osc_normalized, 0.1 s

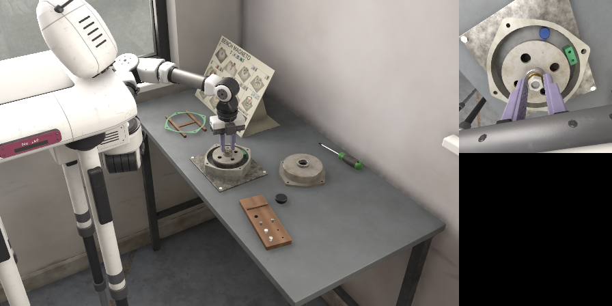R 620 19 87, 0 0 -100, 97 -26 0, 25. Base. Camera -118 -1211 1065, 42 70 -57, 85 -52 0

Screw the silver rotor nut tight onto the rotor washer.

[0.001, 0.003, 0.001, 0.000, 0.000, 0.000, 0.55, 0.000, 0.000, 0.000]
